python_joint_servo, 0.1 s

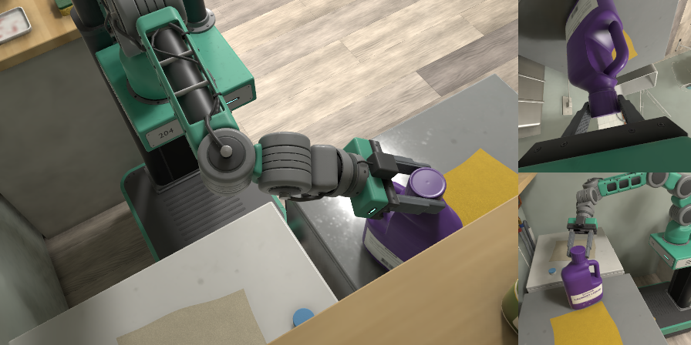R joints 4 22 34 51 -64 26 -18, 675 239 271, 30 79 -53, -93 36 0, 57. Torso joints 529. Camera 933 -141 1007, -49 20 -85, 49 87 -8
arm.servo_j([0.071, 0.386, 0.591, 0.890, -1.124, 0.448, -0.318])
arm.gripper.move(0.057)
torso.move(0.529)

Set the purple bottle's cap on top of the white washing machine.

arm.servo_j([0.074, 0.384, 0.579, 0.886, -1.134, 0.455, -0.300])
arm.gripper.move(0.044)
